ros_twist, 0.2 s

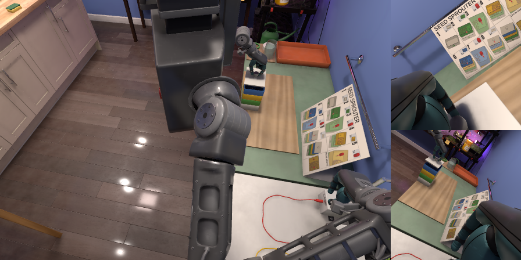R 320 -399 1196, 0 1 -100, 48 88 1, 6, tips 15 32 125, 16 62 126, 6 43 74, -10 40 66. L 408 345 989, 1 -1 -100, -92 39 -1, 11, tips 15 -28 124, 15 -64 125, 6 -44 63, -10 -42 56. Base. Camera -62 -536 1775, 8 58 -81, 99 -16 -2

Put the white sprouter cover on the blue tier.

right_twist: {linear: {x: 0.000, y: 0.000, z: 0.000}, angular: {x: 0.00, y: 0.00, z: 0.00}}
right_gripper: {position: 0.006}
right_thumb: {thumb_x: 0.000, thumb_y: 0.000, thumb_z: 0.000}
right_index: {index_x: 0.000, index_y: 0.000, index_z: 0.000}
right_middle: {middle_x: 0.000, middle_y: 0.000, middle_z: 0.000}
right_ring: {ring_x: 0.000, ring_y: 0.000, ring_z: 0.000}
left_twist: {linear: {x: -0.001, y: 0.006, z: -0.008}, angular: {x: 0.01, y: 0.01, z: 0.06}}
left_gripper: {position: 0.000}
left_thumb: {thumb_x: 0.000, thumb_y: 0.000, thumb_z: 0.000}
left_index: {index_x: 0.000, index_y: 0.000, index_z: 0.000}
left_middle: {middle_x: 0.000, middle_y: 0.000, middle_z: 0.000}
left_ring: {ring_x: 0.000, ring_y: 0.000, ring_z: 0.000}
cmd_vel: {linear: {x: 0.000, y: 0.000}, angular: {z: 0.00}}
